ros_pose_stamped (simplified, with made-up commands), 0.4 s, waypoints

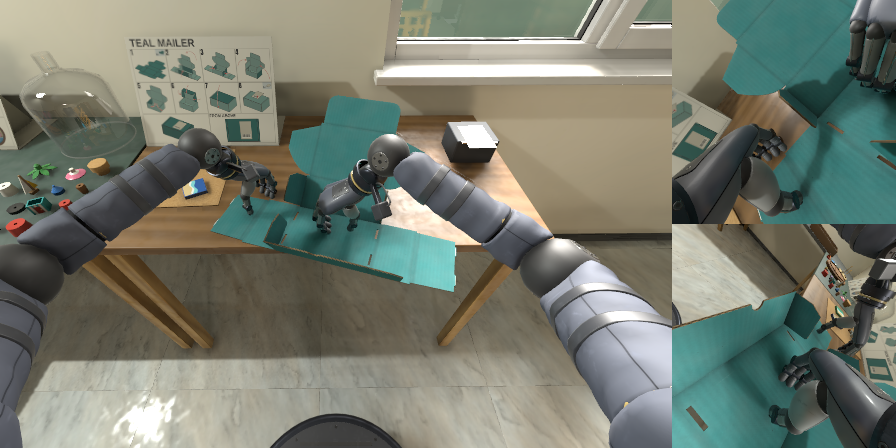R 554 -7 801, 11 -10 -99, 2 100 -10, 36, tips 15 22 124, 21 73 125, 4 72 125, -13 73 122, -27 75 109. L 643 192 797, -6 4 -100, -86 51 8, 61, tips 15 -10 124, 20 -85 125, 3 -86 125, -13 -84 121, -28 -87 110. Base. Head 0 49. Camera 127 0 1300, 66 0 -75, 0 -100 0
right_pose: {position: {x: 0.5541, y: -0.0069, z: 0.8010}, orientation: {x: 0.008, y: 0.997, z: -0.049, w: 0.058}}
right_gripper: {position: 0.0359}
right_thumb: {thumb_x: 0.0150, thumb_y: 0.0217, thumb_z: 0.1244}
right_index: {index_x: 0.0209, index_y: 0.0730, index_z: 0.1253}
right_middle: {middle_x: 0.0036, middle_y: 0.0723, middle_z: 0.1254}
right_ring: {ring_x: -0.0128, ring_y: 0.0730, ring_z: 0.1219}
right_little: {little_x: -0.0271, little_y: 0.0749, little_z: 0.1095}
left_pose: {position: {x: 0.6433, y: 0.1917, z: 0.7973}, orientation: {x: 0.494, y: -0.869, z: -0.034, w: 0.018}}
left_gripper: {position: 0.0609}
left_thumb: {thumb_x: 0.0149, thumb_y: -0.0096, thumb_z: 0.1244}
left_index: {index_x: 0.0205, index_y: -0.0854, index_z: 0.1252}
left_middle: {middle_x: 0.0035, middle_y: -0.0855, middle_z: 0.1251}
left_ring: {ring_x: -0.0127, ring_y: -0.0842, ring_z: 0.1213}
left_little: {little_x: -0.0277, little_y: -0.0867, little_z: 0.1097}
base: {forward: 0.0000, left: 0.0000, turn_left: 0.000}
head: {pan: 0.000, tilt: 0.851}

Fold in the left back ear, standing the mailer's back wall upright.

right_pose: {position: {x: 0.5539, y: -0.0090, z: 0.7939}, orientation: {x: 0.008, y: 0.997, z: -0.058, w: 0.054}}
right_gripper: {position: 0.0367}
right_thumb: {thumb_x: 0.0154, thumb_y: 0.0210, thumb_z: 0.1244}
right_index: {index_x: 0.0211, index_y: 0.0741, index_z: 0.1261}
right_middle: {middle_x: 0.0036, middle_y: 0.0722, middle_z: 0.1253}
right_ring: {ring_x: -0.0128, ring_y: 0.0731, ring_z: 0.1219}
right_little: {little_x: -0.0276, little_y: 0.0744, little_z: 0.1094}
left_pose: {position: {x: 0.6223, y: 0.2007, z: 0.7930}, orientation: {x: 0.531, y: -0.846, z: -0.039, w: 0.023}}
left_gripper: {position: 0.0614}
left_thumb: {thumb_x: 0.0151, thumb_y: -0.0091, thumb_z: 0.1243}
left_index: {index_x: 0.0210, index_y: -0.0858, index_z: 0.1252}
left_middle: {middle_x: 0.0041, middle_y: -0.0856, middle_z: 0.1253}
left_ring: {ring_x: -0.0126, ring_y: -0.0845, ring_z: 0.1213}
left_little: {little_x: -0.0275, little_y: -0.0866, little_z: 0.1097}
